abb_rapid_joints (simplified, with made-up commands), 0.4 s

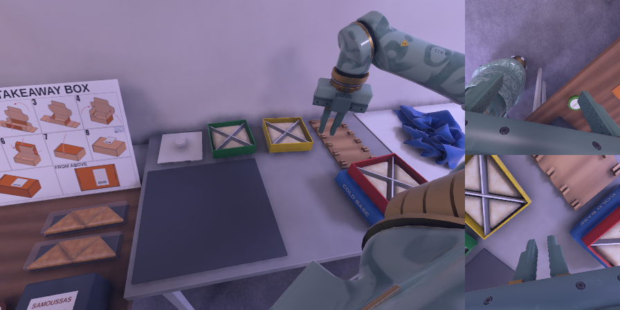R joints 122 103 -100 117 -134 125 30, 342 -512 133, -1 -1 -100, -86 -51 1, 16. L joints 126 108 -97 138 148 -135 -8, 285 429 155, -1 -1 -100, 100 0 -1, 110. Torso joints 233. Base. Head -40 46. Camera 174 -52 469, 54 -45 -71, -64 -77 0
T_ROB_R: MoveAbsJ [121.8,102.9,-100.0,116.7,-133.7,124.6,29.7], v10, fine, tool0;
T_ROB_R: g_MoveTo 16.4;
T_ROB_L: MoveAbsJ [126.5,108.3,-96.6,137.8,148.3,-135.4,-8.5], v10, fine, tool0;
T_ROB_L: g_MoveTo 110.0;
Set_torso [233.4];
Set_base [0.0,0.0,0.0];
Set_head [-39.9,45.6];

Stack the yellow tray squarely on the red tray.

T_ROB_R: MoveAbsJ [121.7,95.4,-109.9,110.4,-127.9,109.8,83.1], v150, fine, tool0;
Set_base [0.0,0.1,0.0];
Set_head [-39.7,45.6];
